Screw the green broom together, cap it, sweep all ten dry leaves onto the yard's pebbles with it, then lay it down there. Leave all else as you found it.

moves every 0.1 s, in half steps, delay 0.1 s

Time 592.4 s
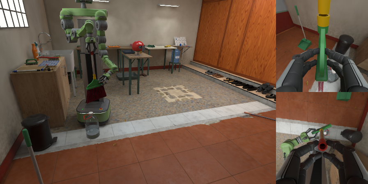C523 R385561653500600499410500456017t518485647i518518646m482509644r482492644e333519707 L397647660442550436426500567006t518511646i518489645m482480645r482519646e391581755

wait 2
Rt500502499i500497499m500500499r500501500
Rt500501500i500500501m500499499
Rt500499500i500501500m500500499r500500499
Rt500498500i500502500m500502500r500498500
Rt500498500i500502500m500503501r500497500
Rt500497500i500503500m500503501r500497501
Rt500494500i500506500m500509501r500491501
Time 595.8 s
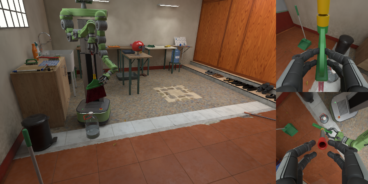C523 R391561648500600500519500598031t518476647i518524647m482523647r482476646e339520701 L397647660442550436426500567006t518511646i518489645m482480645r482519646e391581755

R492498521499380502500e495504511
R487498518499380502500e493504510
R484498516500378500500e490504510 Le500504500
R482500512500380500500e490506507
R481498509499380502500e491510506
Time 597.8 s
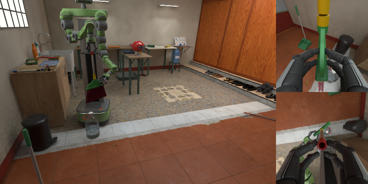C523 R386561653500600499401500483019t518483647i518518647m482513645r482487645e335525705 L397646660442550436426500567006t518511646i518489645m482480645r482519646e391581755

R500498503500524500500t500518492i500475489m500483492r500516492
R508498503500570500500t500517493i500476490m500490496r500510496
R514498500500606500500t500515494i500478491m500492497r500508497
R517498497498618499500t500514494i500480492m500494497r500506497
R513498495500620497500t500513495i500482493m500495498r500505498
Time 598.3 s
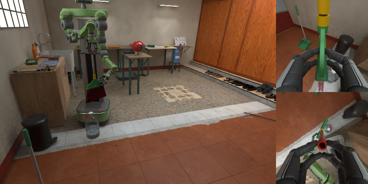C523 R388561653500600500406500535017t518484647i518517646m482505643r482494642e336522705 L397646660442550436426500567006t518511646i518489645m482480645r482519646e391581755

R510498490500620497500t500512496i500484494m500497499r500503499e506478492
R507498487500620500500t500511496e508488489
R503500485500618500500i500485495m500498499r500502499e509494487
R500500486500618500500t500510496i500487495m500499499r500501499e507496487
R497498483498620499500t500509497i500488496m500500499r500501500e505500486 Le501498498
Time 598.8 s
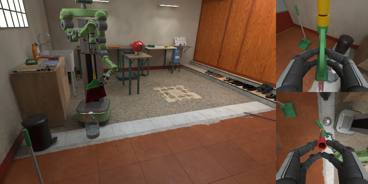C523 R391561649500600500484500599018t518484647i518517647m482506643r482493643e338517703 L397647660442550436426500567006t518511646i518489645m482480645r482519646e391581755

R493498485500620497500m500501500r500499500e501500488
R489498487500620497500r500500501e498498489
R485498490500620500500m500499500e496498492
R484498491500620500500e495502494
R483500493500620500500m500499500r500501499e492504497
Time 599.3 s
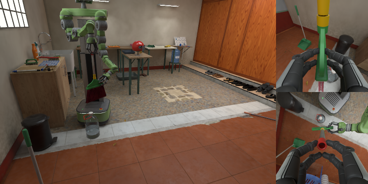C523 R389562645500600500579500562018t518483647i518517647m482507643r482492644e338516701 L397647660442550436426500567006t518511646i518489645m482480645r482519646e391581755

R481500496498620499500i500489496m500500501r500500499e491504499
R479498502500620500500t500508497i500490497m500501501r500499500e489504502 Lt501474485i499536475m499535482r499467485
R478498506501620498500m500501500e488506503
R481498509501620498500e488508506
R482500512500620500500e490506507
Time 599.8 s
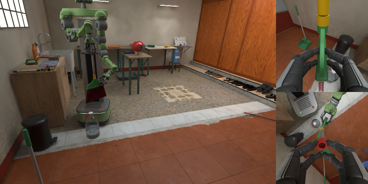C523 R385562644500600500592499462018t518484647i518518647m482508644r482492644e335518701 L397647660442550436426500567006t519511646i518489645m482480645r482520646e391581755

R484500516500620500500e491506509
R487500518500620500500e492506511
R492500519500620500500i499488496m500499500e493504510
R495500521500620500500t501508497i499488496r500501500e495502511
R498500520501620498500i499488496e496502512 Le500504500
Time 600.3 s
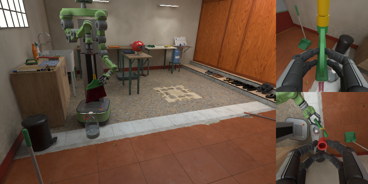C523 R382562648500600499512499401018t518484647i518518647m482508644r482491644e333519704 L397646660442550436426500567006t519511646i518489645m482481645r482520646e391580755

R500500520501620498500i499488496e497500510
R506500519500620500500t500508497i499488496e501500508
R510498517500620500500e505494506 L499496502
R508500513500594500500i499489496r500499500
R503498507500550500500i499489496m500501500
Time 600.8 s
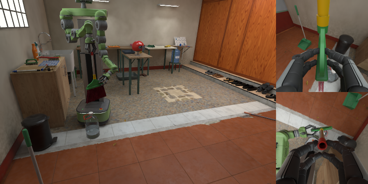C523 R384562652500600500420500440018t519484647i518518647m482507644r482492644e333519707 L397647660442550436426500567006t519511646i518489645m482480645r482520646e391581755

Ri499489496
Ri499489496
Ri499488496m500499500r500501500
Ri499488496r500501499
Rt500507498i499490497
Rt500502499i500497499m500501500r500499500
Rt500499500i500501500
Rt500499500i500501500m500502500r500498501
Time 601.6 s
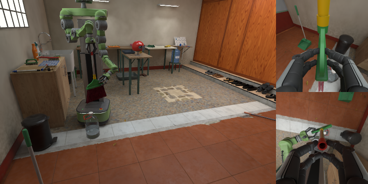C523 R385562652500600500413500450019t518483647i518518647m482508644r482492643e333518707 L397647660442550436426500567006t519511646i518489645m482480645r482519646e391580755

Rt500498500i500502500m500503500r500497501
Rt500498500i500502500m500504501r500496501
Rt500495500i500505500m500508501r500492501
Rt500494500i500506500m500512502r500489502
Ri500504500m500511502r500490502
Rt500498499m500508501r500492501
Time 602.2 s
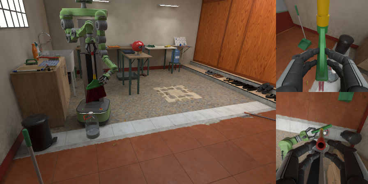C523 R385562652500600500413500451031t518477647i518524647m482516645r482483645e333518707 L397647660442550436426500567006t519510646i518489645m482481645r482520646e391580755

Ri500500499m500505501
hold
R498498503498498499500
R496498502500488500500
R494500501498476499500
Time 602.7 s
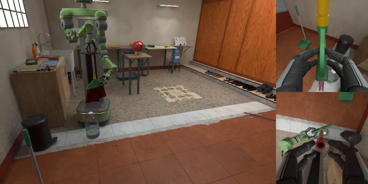C523 R385562652500600499413500450034t518475646i518525646m482525646r482476646e333518707 L397647660442550436426500567006t519510646i518489645m482481645r482520646e391580755

R491506499496462495500
R490514497495454487500
R488530499489456475500 Lt499474485r500466483
R489544502485466462500
R488554503484474454500
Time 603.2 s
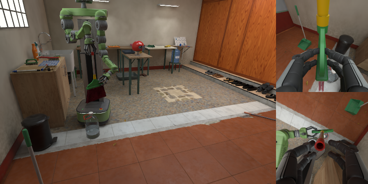C523 R384565651510599496433504425034t518475646i518525646m482525646r482475646e328526709 L397647660442550436426500567006t519511646i518489645m482481645r482520646e391580755

R489554502482478450500e431608542 Le500500500
R492558501482480450500
R493558500482480450500
R496556499482480450500
R496558499481480447500
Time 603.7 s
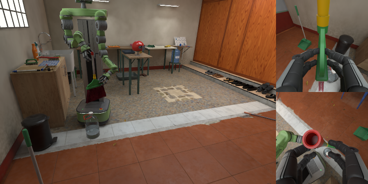C523 R383580651551585488454515412034t518475646i518525646m482525646r482475646e311552720 L397646660442550436426500567006t518511646i518489645m482481645r482520646e391580755

R496558499481480447500
R497558498482480450500
R500558497482480450500
R501558498481480447500
R501558498481480447500
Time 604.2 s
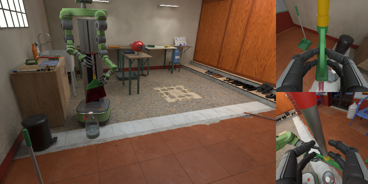C523 R383594650585552490478516404034t518475646i518525646m482525646r482475646e301566728 L397646660442550436426500567006t518511646i518489645m482481645r482520646e391580755

R502558497482480450500
R503554495481482452500
R502548497481484454500
R503536500486488465500
R503522500492492477500
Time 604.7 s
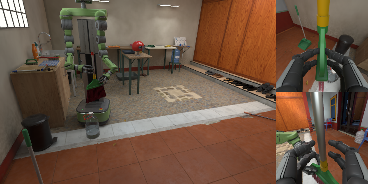C523 R385607649599510501500506400034t518475646i518525646m482525646r482475646e302571717 L397647660442550436426500567006t518511646i518489645m482481645r482520646e391580755

R502510501495494489500
R499502504498498496500
hold
hold
R499496502498500499500
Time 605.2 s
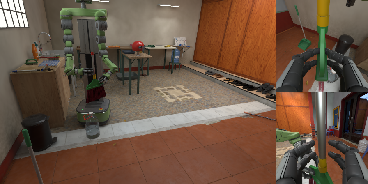C523 R385610649600499504504502400034t518475646i518525646m482525646r482475646e304569709 L397647660442550436426500567006t518511646i518489645m482481645r482520646e391580755

R500496500t500502500i500498500m500498500r500502500
R500496500498500499500t500505500i500496500m500495500r500504500
Ri500496500
Rt500504500i500496500m500495500r500504500
Rt500504500i500496500m500495500r500504500
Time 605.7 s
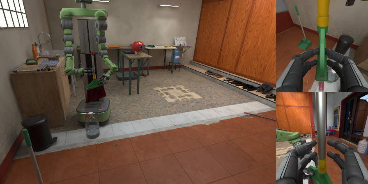C523 R385610649600499504504500400027t518479646i518522646m482521646r482478646e304569709 L397647660442550436426500567006t518511646i518489645m482481645r482520646e391580755

Rt500504500i500496500m500495500r500504500
Rt500504500i500496500m500495500r500504500 Lm500534483
Rt500499500i500496500m500500499r500504500
Rt500501500i500499500m500498499r500501500
Rt500511496i500486495m500484494r500514495
Rt500521491i500472486m500470486r500528486
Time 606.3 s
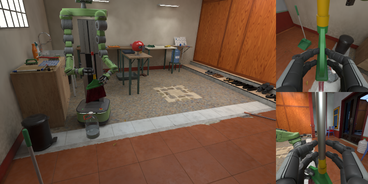C523 R385610649600499504504500400019t518482647i518517647m482517646r482482647e304569709 L397647660442550436426500567006t518511646i518489645m482481645r482520646e391580755

Rt500527486i500464478m500463478r500537478
Ri500465479r500536479
R499498504500508500500i500466480m500464479
R498498506500518500500
R499498509500530500500r500535480
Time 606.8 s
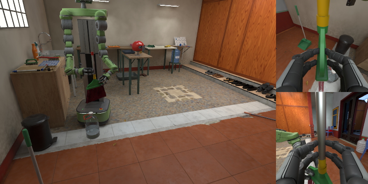C523 R385610649600499501501501400014t518485646i518515645m482515646r482484646e304570711 L397647660442550436426500567006t518511646i518489645m482480645r482520646e391580755

R499498509500538500500
R500498510500542500500
R500498507500544497500
R500498507500544497500
R501498506501544498500
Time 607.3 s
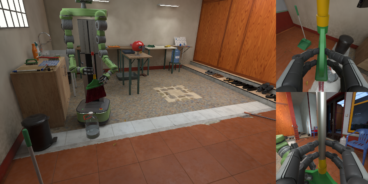C523 R385610650595499467467501405013t518486645i518515646m482515646r482485645e299576732 L397646660442550436426500567006t518510646i518489646m482480645r482519646e391580755

R501496506500544500500t500523488m500463478r500533482
R501496506498542499500
R499496504498534499500
R500498503500524500500
R498496499500508500500
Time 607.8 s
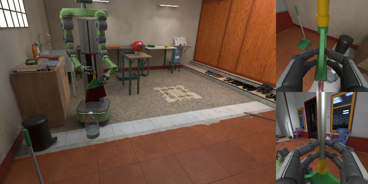C523 R385610650579499438438501421011t518487645i518514645m482515646r482486645e295579746 L397646660441550436426500568006t518510646i518489646m482480646r482519646e391580755

R498498499500494500500t500517491i500473484m500469481r500531482
R497498498498484499500t500513493i500479488m500475485r500526486
R498498499500484500500t500509496i500485493m500481490r500520491
R497500500500488500500t500504498i500492496m500487494r500514494
R499500502t500503499i500495498m500486493r500515493 Lt500476486
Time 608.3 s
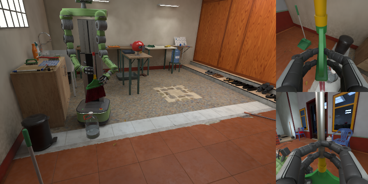C523 R385610650583499444444502417000t518493642i518504641m482511645r482487645e295579745 L397647660442550436426499567006t518509645i518488646m482480646r482519646e391580755

Rt500504498i500494497m500484492r500516493
Rt500506498i500492497m500483492r500517492
Rr500518492
Rt500501500i500498499m500490495r500512495
Rt500492502i500509503m500502499r500500499
